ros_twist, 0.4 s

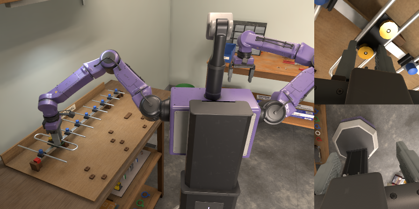R 381 -188 300, 0 0 -100, 0 -100 0, 94. L 86 711 92, 0 0 -100, 99 17 0, 34. Base. Camera -814 158 859, 85 6 -52, 7 -100 -1

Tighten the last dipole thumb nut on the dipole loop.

right_twist: {linear: {x: 0.000, y: 0.000, z: 0.000}, angular: {x: 0.00, y: 0.00, z: 0.00}}
right_gripper: {position: 0.094}
left_twist: {linear: {x: 0.000, y: 0.000, z: 0.000}, angular: {x: -0.01, y: 0.01, z: 1.95}}
left_gripper: {position: 0.034}
cmd_vel: {linear: {x: 0.000, y: 0.000}, angular: {z: 0.000}}
